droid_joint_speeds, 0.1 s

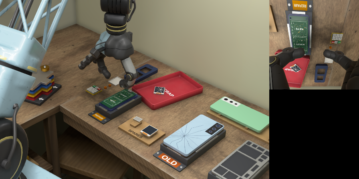R joints -5 40 14 103 -12 39 -56, 704 190 67, 0 3 -100, 15 99 3, 47, tips 0 -36 158, 30 125 157, 0 34 160, -30 125 157. Torso joints 475. Camera -268 -545 806, 70 47 -53, 57 -82 2

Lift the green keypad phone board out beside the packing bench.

[0.00, -0.12, -0.10, 0.30, -0.10, -0.17, 0.04, 0.69, 0.000, 0.000, 0.000, 0.000, 0.000, 0.000, 0.000, 0.000, 0.000, 0.000, 0.000, 0.000, 0.000]
